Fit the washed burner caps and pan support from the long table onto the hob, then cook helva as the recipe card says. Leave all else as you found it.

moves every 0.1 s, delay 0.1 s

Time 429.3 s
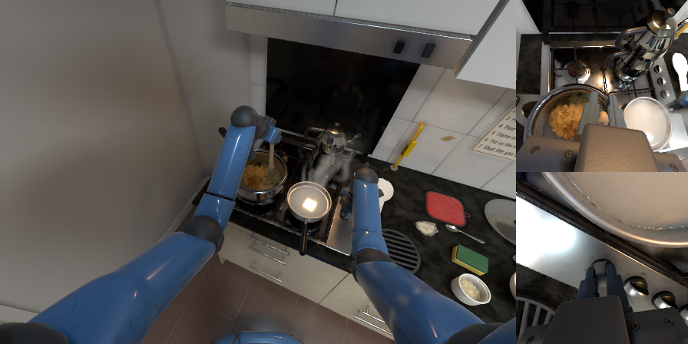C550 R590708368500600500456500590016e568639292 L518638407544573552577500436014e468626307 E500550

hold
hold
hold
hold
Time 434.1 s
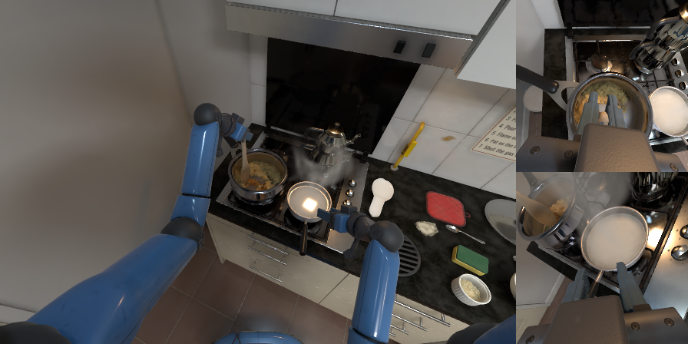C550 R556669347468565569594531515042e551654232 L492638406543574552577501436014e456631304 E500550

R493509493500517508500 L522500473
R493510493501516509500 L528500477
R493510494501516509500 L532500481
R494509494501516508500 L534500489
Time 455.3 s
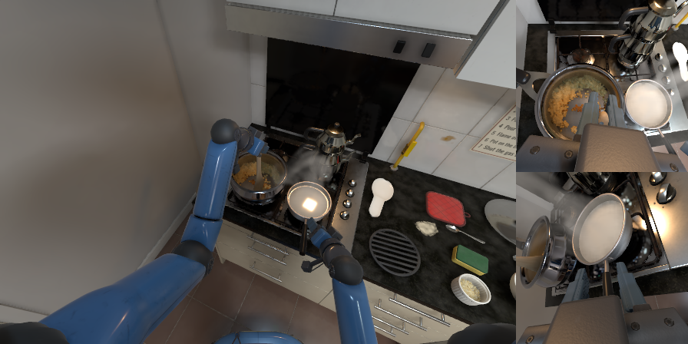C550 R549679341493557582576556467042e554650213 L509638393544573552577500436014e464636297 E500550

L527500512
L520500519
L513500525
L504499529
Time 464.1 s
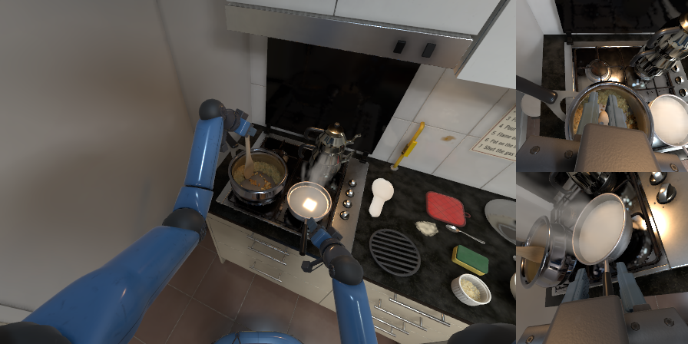C550 R549679341493557582576556467042e554650213 L493638414544572553577500436014e456626309 E500550

L498500474
L506500471
L515500471
L522500473
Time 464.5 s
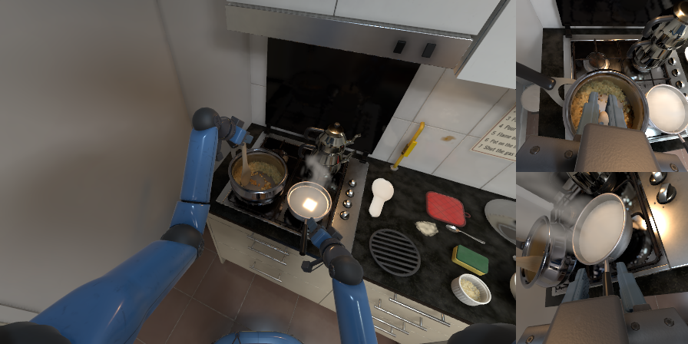C550 R550679341493557582576556467042e554650213 L495638401544572553577500436014e456634301 E500550

L528500477
L532500482
L534500489
L534499496
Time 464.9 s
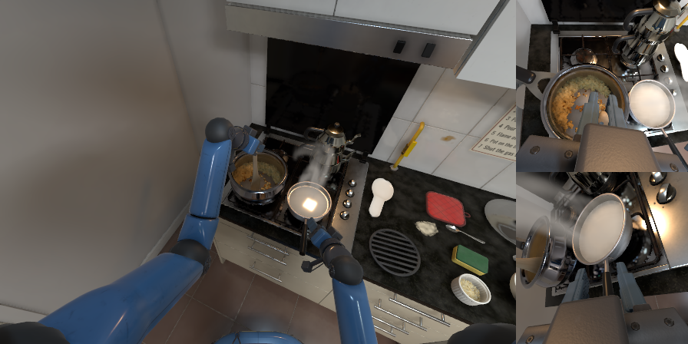C550 R549679341493557582576556467042e554650213 L508638393544573553577500436014e462636296 E500550

L531499505
L527500512
L520500519
L513499525
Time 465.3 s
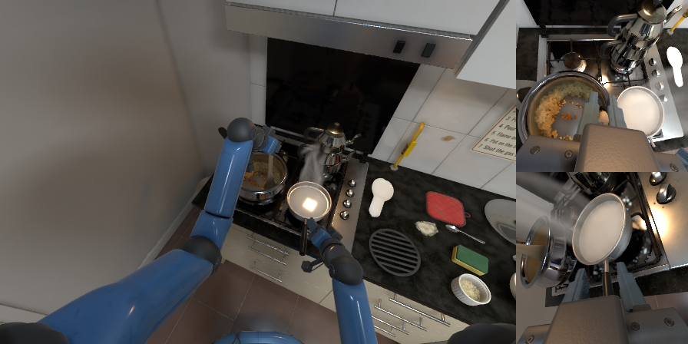C550 R549679341493557582576556467042e554650213 L519638396544573552577500436014e468631301 E500550

L504499530
L495499532
L486499533
L479499532
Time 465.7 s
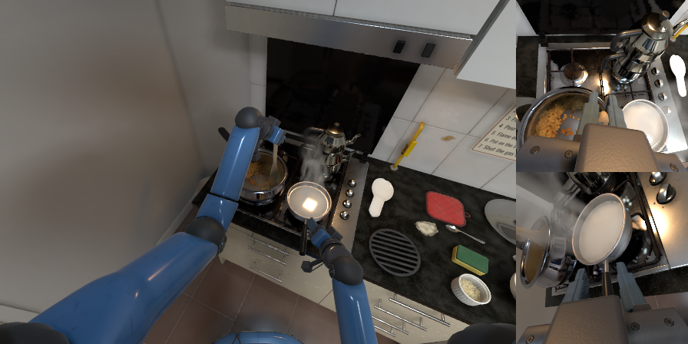C550 R549679341493557582576556467042e554650213 L520638410544573552577499436014e468622309 E500550

L473499528
L469500523
L465500517
L464499510
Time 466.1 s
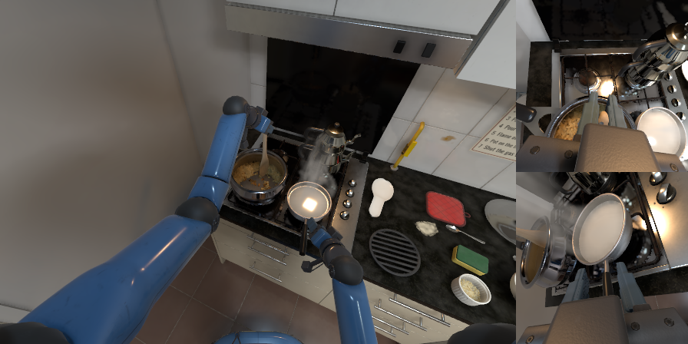C550 R549679341493557582576556467042e554650213 L508638422545573552577499436014e462616316 E500550

L466499501
L469500494
L473500486
L479499480
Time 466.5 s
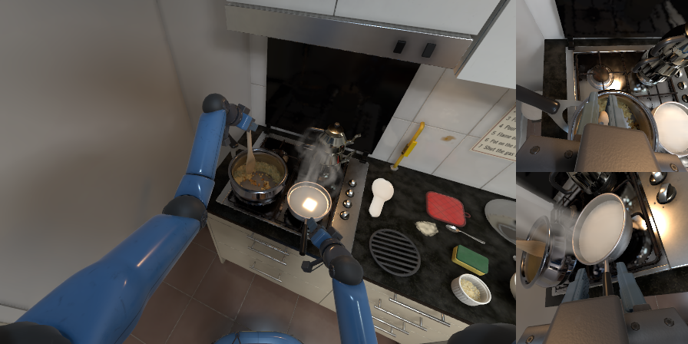C550 R549679341493557582576556467042e554650213 L493638421545572553577499436014e456621314 E500550

L487500474
L495500472500500501500
L499500482
hold
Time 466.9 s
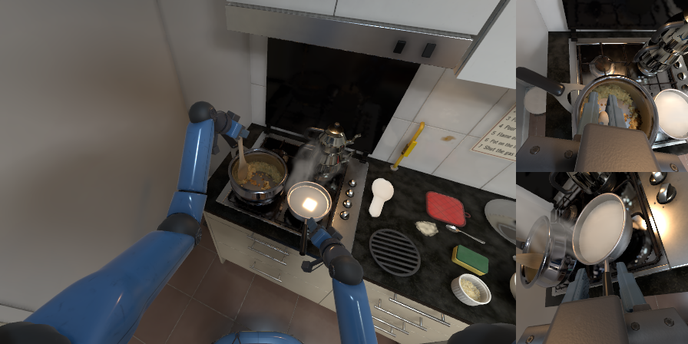C550 R550679341493557582576556467042e554650213 L488638411544573553577500436014e454629307 E500550

hold
hold
hold
hold
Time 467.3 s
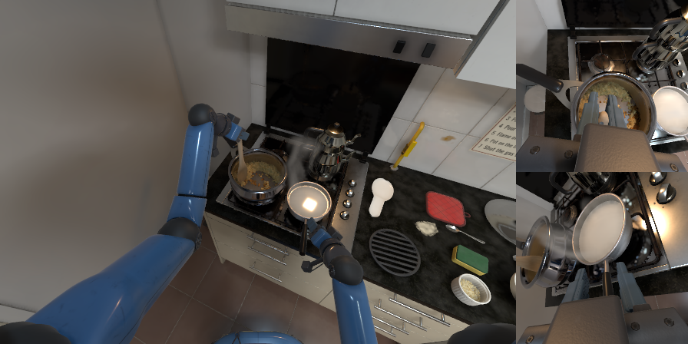C550 R549679341493557582576556467042e554650213 L488638410544573553577500436014e454629307 E500550

hold
hold
hold
hold
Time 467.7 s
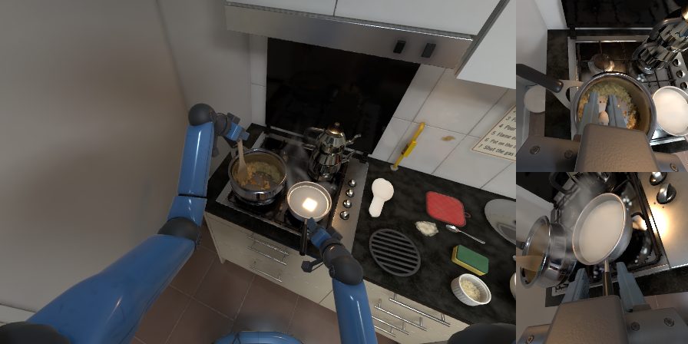C550 R549679341493557582576556467042e554650213 L488638410544573553577500436014e454629307 E500550

hold
hold
hold
hold
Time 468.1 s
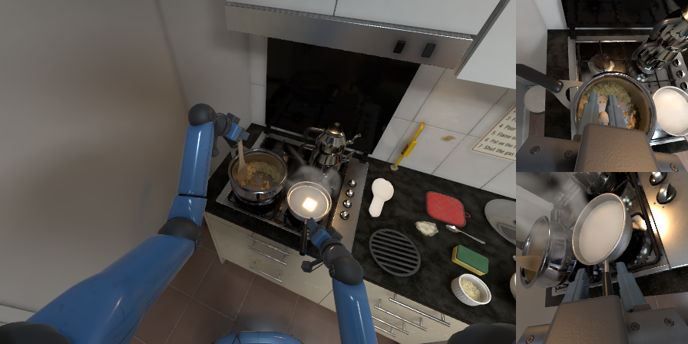C550 R549679341493557582576556467042e554650213 L488638410544573553577500436014e454629307 E500550

hold
hold
hold
hold
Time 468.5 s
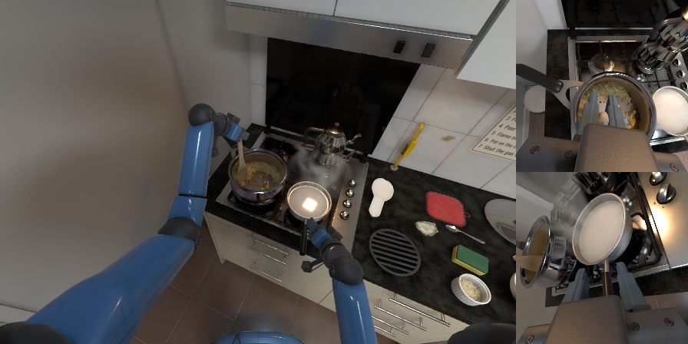C550 R549679341493557582576556467042e554650213 L488638410544573553577500436014e454629307 E500550

hold
L506500485
L513500470
L520499466
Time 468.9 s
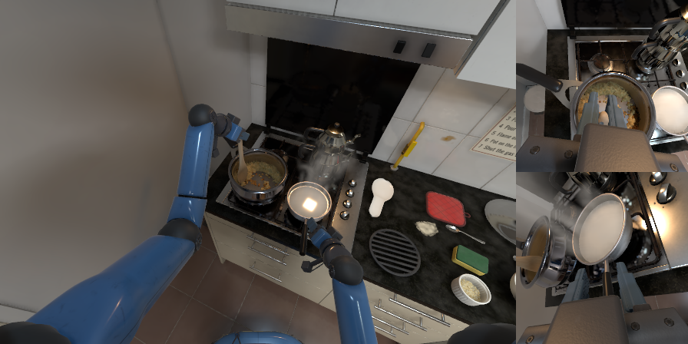C550 R550679341493557582576556467042e554650213 L490638406544573553577500436014e455632302 E500550

L526499470
L532500476
L534501482
L535500491
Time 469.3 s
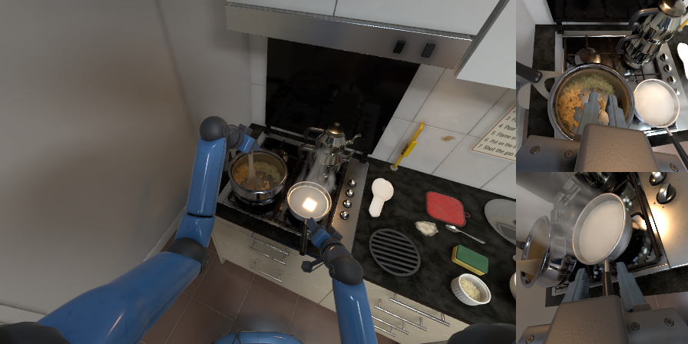C550 R549679341493557582576556467042e554650214 L502638394544573553577500436014e460637297 E500550

L534500498
L531499506
L527499512
L520500519
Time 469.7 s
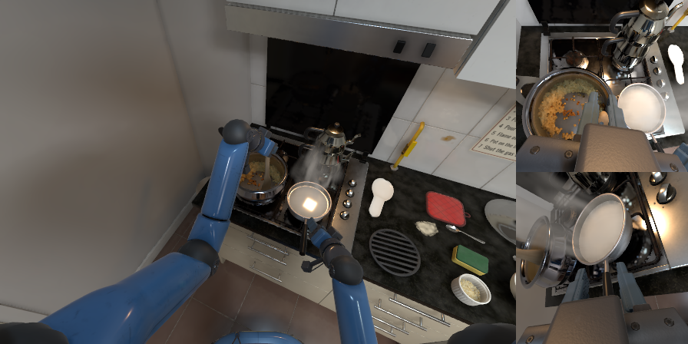C550 R549679341493557582576556467042e554650213 L516638394544573553577500436014e467633299 E500550

L513500525
L504499530
L495499533
L486499533
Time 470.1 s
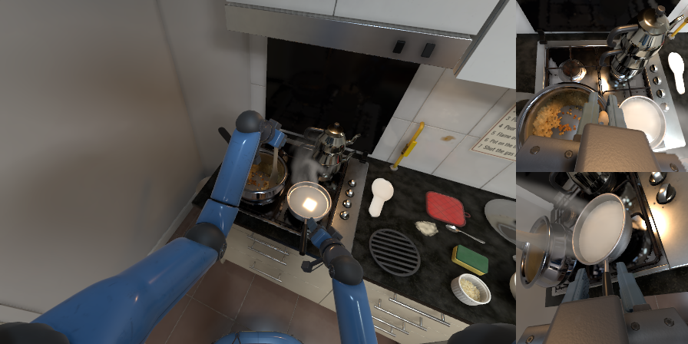C550 R549679341493557582576556467042e554650213 L521638406544573552577500436014e469625307 E500550

L479499532
L473499528
L468499523
L465499516
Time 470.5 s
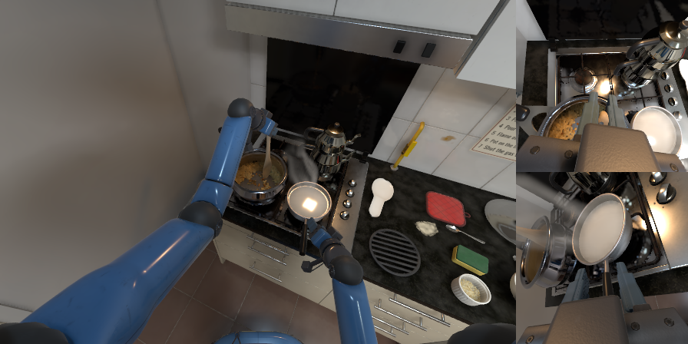C550 R549679341493557582576556467042e554650213 L511638419544573552577500436014e464617315 E500550

L465499509
L467500500
L471500492
L477500485
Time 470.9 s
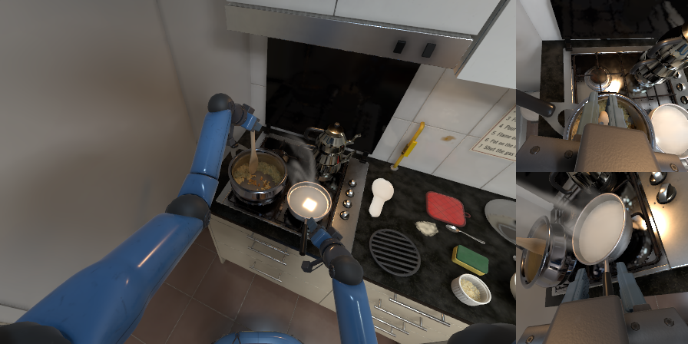C550 R549679341493557582576556467042e554650213 L497638422544573553577500436014e457619315 E500550

L484499479
L493499475
L500500473
L509500472
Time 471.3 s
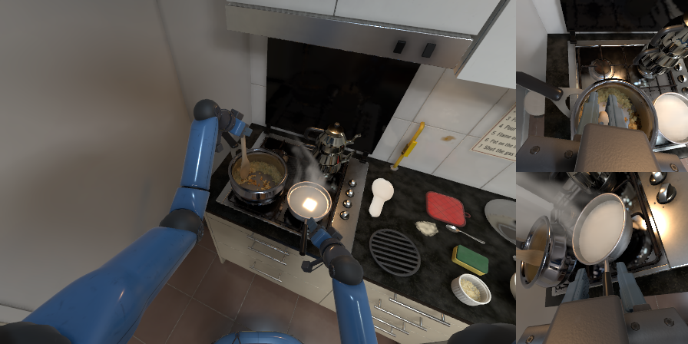C550 R550679341493557582576556467042e554650213 L491638412544573553577500436014e455628308 E500550

L515500474
L520500478
L523500483
L524500489
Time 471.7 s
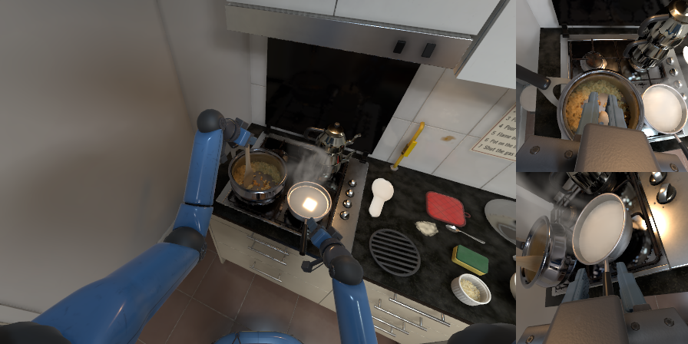C550 R549679341493557582576556467042e554650213 L499638401544573553577500436014e459633301 E500550

L522499495
L519499501
L516500506
L511500509
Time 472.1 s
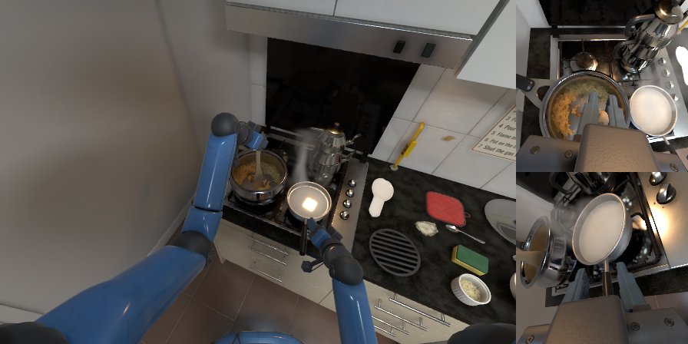C550 R549679341493557582576556467042e554650213 L507638400544573553577500436014e462632302 E500550

L507499509
L504499510
L501499511
L499500510
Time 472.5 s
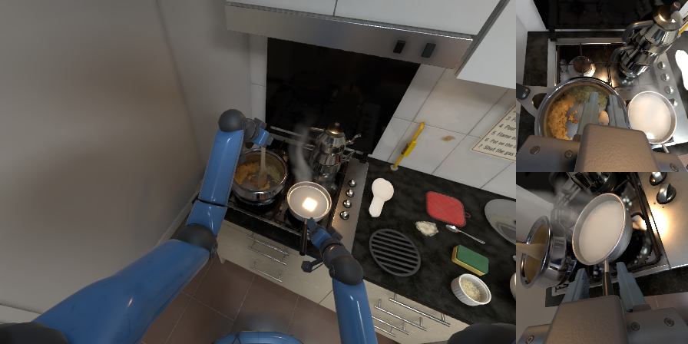C550 R549679341493557582576556467042e554650213 L510638405544573553577500436014e464629305 E500550

L498499510
L497499511
L496500511
L493499512
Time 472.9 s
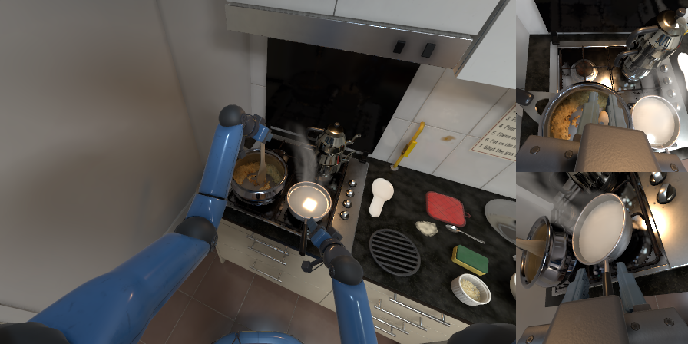C550 R549679341493557582576556467042e554650213 L509638410544573553577500436014e464626308 E500550

L490499512
L486500512
L483500511
L480499507
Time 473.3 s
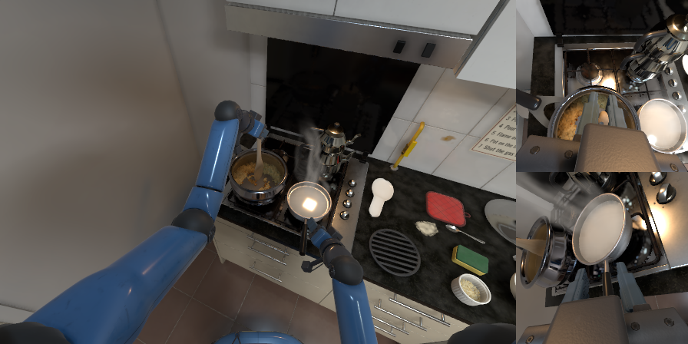C550 R549679341493557582576556467042e554650213 L504638415544573553577500436014e461623311 E500550

L478499503
L478499497
L481500491
L485500484
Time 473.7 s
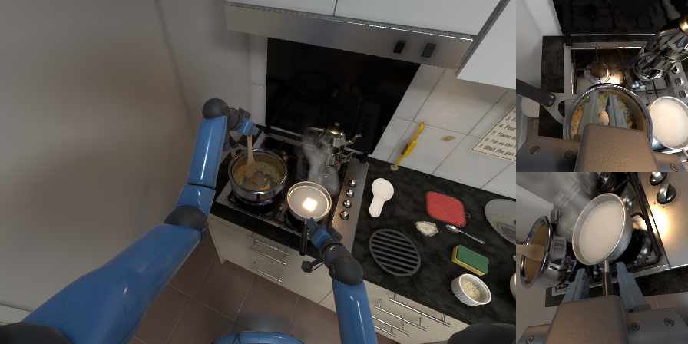C550 R549679341493557582576556467042e554650213 L495638415544573553577500436014e457625310 E500550

L491499479
L499500475
L506500472
L515500471
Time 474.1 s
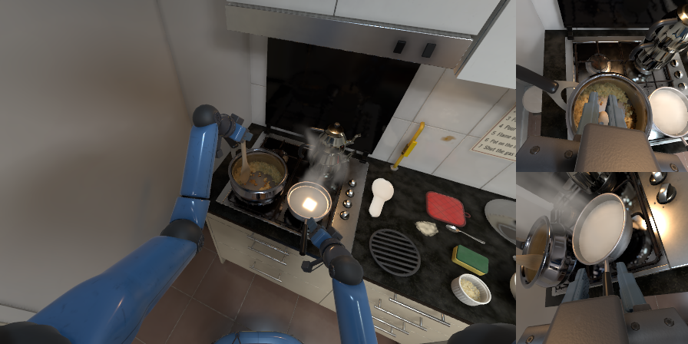C550 R550679341493557582576556467042e554650213 L493638404544573553577500436014e456632303 E500550

L522500472
L528500476
L532500482
L534500489
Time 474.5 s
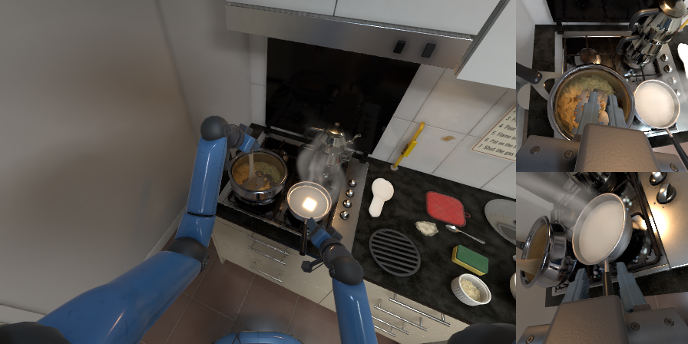C550 R549679341493557582576556467042e554650213 L502638395544573553577500436014e460636297 E500550

L533499496
L531499505
L527499512
L520500519
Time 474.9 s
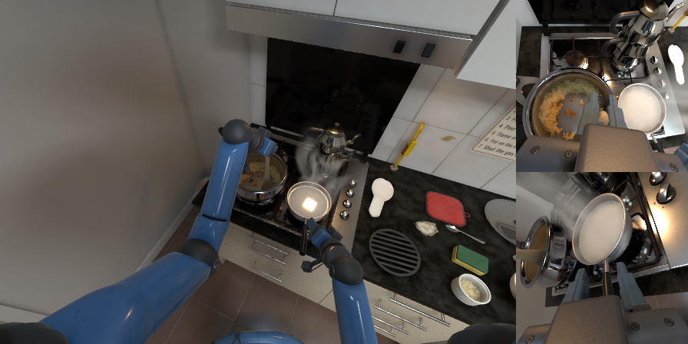C550 R549679341493557582576556467042e554650213 L516638394544573553577500436014e467633299 E500550

L513500525
L504499530
L496499532
L487499533
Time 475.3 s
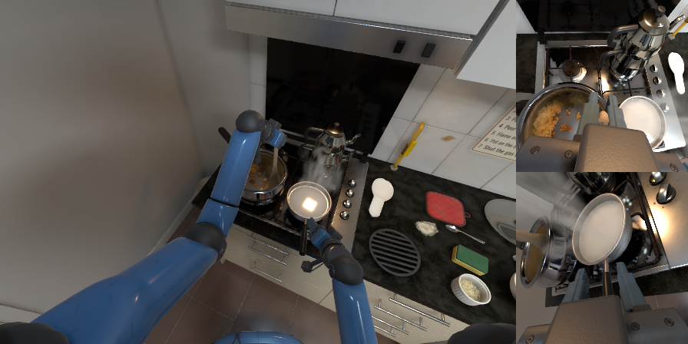C550 R549679341493557582576556467042e554650213 L520638408544573552577500436014e469625307 E500550

L479499532
L472499528
L468500523
L465499517
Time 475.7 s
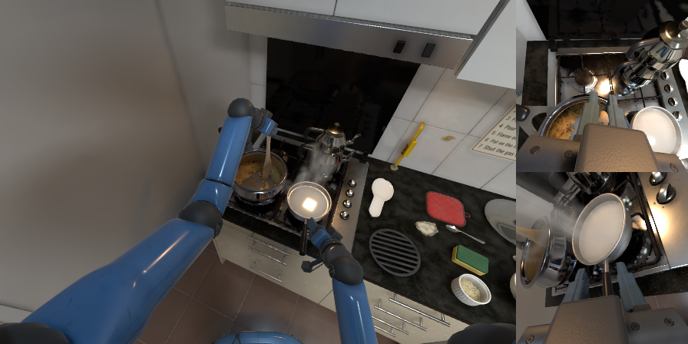C550 R549679341493557582576556467042e554650213 L511638419544573552577500436014e464617315 E500550

L464499510
L465500502
L469500494
L474500486
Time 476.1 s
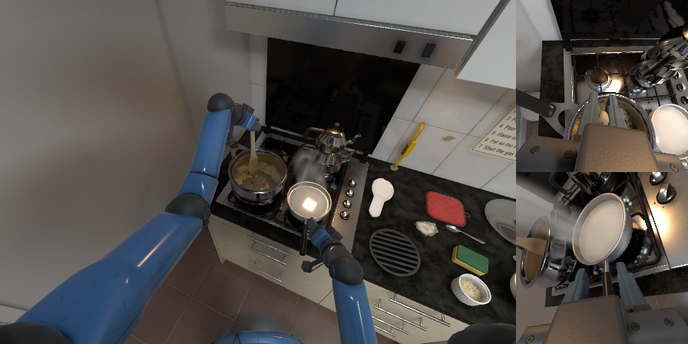C550 R549679341493557582576556467042e554650213 L496638422544573553577500436014e457619315 E500550

L479499480
L487499474
L495500472
L499500482
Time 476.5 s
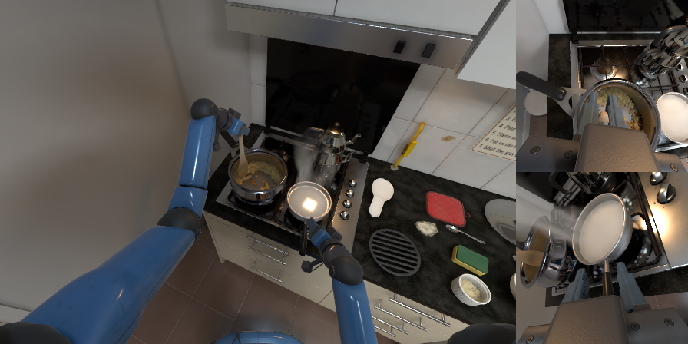C550 R550679341493557582576556467042e554650213 L488638413544573553577500436014e454628308 E500550

hold
L501500500
hold
hold
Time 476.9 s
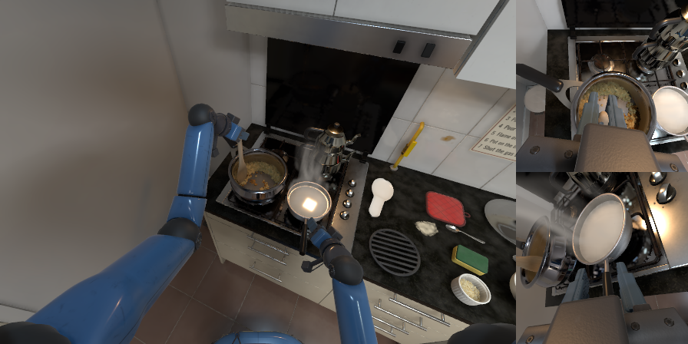C550 R549679341493557582576556467042e554650213 L488638410544573553577500436014e454629307 E500550

hold
L500499499
hold
hold
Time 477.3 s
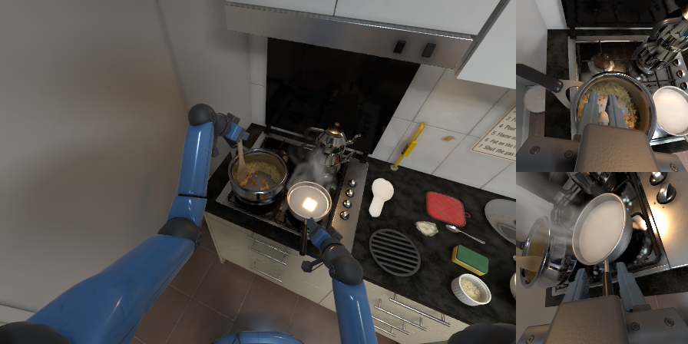C550 R549679341493557582576556467042e554650213 L488638410544573553577500436014e454629307 E500550

hold
hold
hold
hold
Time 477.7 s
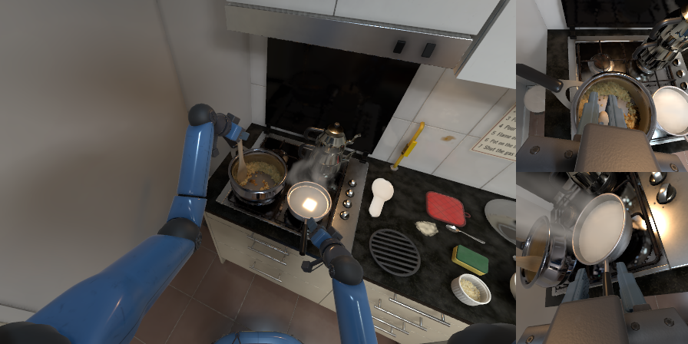C550 R549679341493557582576556467042e554650213 L488638410544573553577500436014e454629307 E500550

hold
hold
hold
L506499486
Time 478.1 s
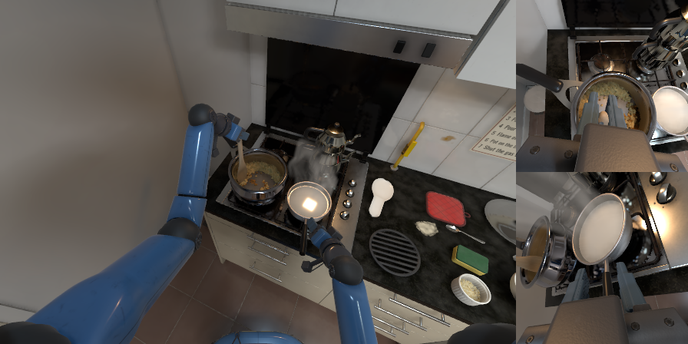C550 R549679341493557582576556467042e554650213 L488638410544573553577500436014e454629307 E500550

L513499471501500500500
L521500467
L526500470
L531499476
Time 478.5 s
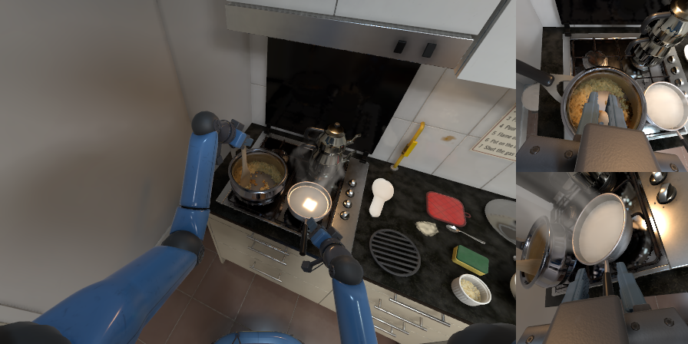C550 R550679341493557582576556467042e554650213 L495638399544572554577501436014e457636298 E500550

L534500482
L536500490
L535501498
L531500506500501499500
